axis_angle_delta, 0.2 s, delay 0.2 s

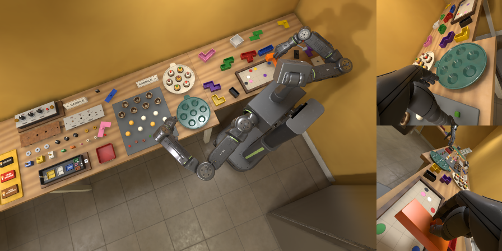R 251 -357 972, 5 4 -100, 37 93 5, 8, tips 12 28 105, 17 49 105, 4 49 105, -7 27 56, -16 28 53. L 352 469 973, 0 0 -100, -50 87 0, 81, tips 13 10 103, 18 -89 104, 3 -90 105, -11 -90 102, -24 -88 86. Base. Camera -2 586 2175, 24 -15 -96, -66 -75 -5

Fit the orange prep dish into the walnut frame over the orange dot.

right position: -4.3 -3.6 -2.7; rotation: -0.03 0.08 1.00 7.3; gripper: 0.0; thumb: 0.1 0.9 -0.2; index: 0.0 -0.7 -0.2; middle: 0.0 -0.3 -0.1; ring: 0.0 0.0 0.0; little: 0.1 0.0 0.0
left position: 0.0 0.0 0.0
base: 0.0 0.0 0.0
